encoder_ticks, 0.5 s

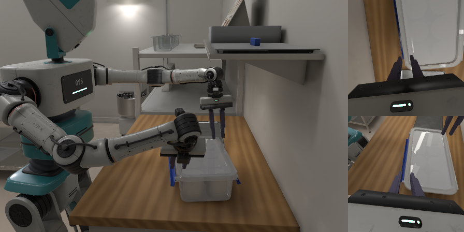R joints 65 21 -41 56 92 -103 105, 546 -99 130, -23 64 -73, 96 28 -6, 29. L joints 86 23 -74 48 -99 90 -50, 651 216 126, 11 -11 -99, -96 -28 -8, 29. Torso joints 386. Base. Camera 733 -943 559, -22 93 -29, 97 23 -1
2793,2290,1582,2682,3092,881,3238,29,3025,2312,1203,2597,920,3067,1480,29,386,0,0,2048

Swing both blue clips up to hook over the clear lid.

2698,2393,1650,2748,3148,874,3166,0,2944,2458,1329,2615,1049,2967,1387,0,386,0,0,2048
